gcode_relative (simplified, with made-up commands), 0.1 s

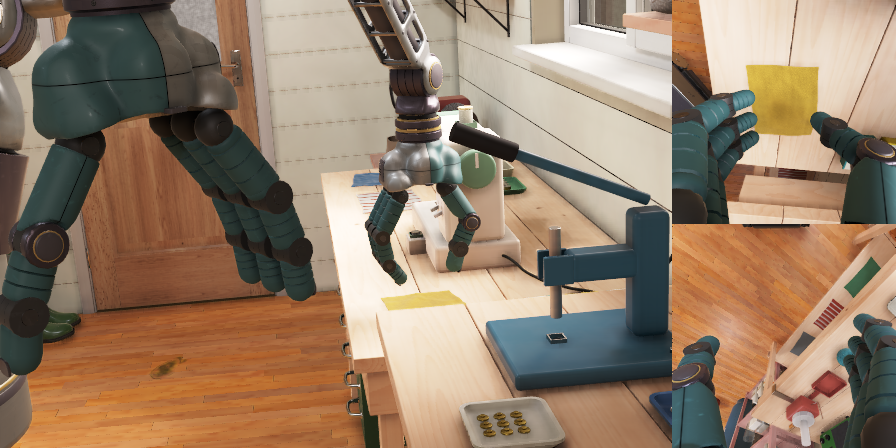R 739 59 1153, 0 0 -100, 0 100 0, 202, tips 0 -119 232, 37 116 235, 0 116 235, -37 116 235. L 158 903 853, 0 -2 -100, 49 87 -1, 84, tips 0 57 232, 37 -55 235, 0 -55 235, -37 -55 235. Camera 1432 -289 1411, -76 59 -26, 63 77 -8

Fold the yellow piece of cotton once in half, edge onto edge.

T2 G91 G1 X1.0 Y-0.7 Z-11.8 A0.0 B0.0 C0.0 S81.4
T2 M100 (thumb) 0.0 -1.2 0.1
T2 M100 (index) 0.0 -1.2 0.0
T2 M100 (middle) 0.0 -1.2 0.0
T2 M100 (ring) 0.0 -1.2 0.0
